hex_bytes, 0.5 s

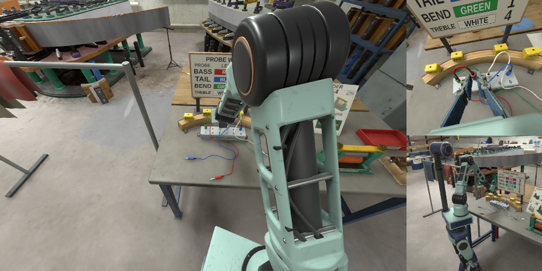R 89 540 603, 4 72 69, 100 -7 2, 15. Base. Camera 710, 0 74 67, 100 0 0

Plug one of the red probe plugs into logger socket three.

75185DA5585681E88DFFF800800800
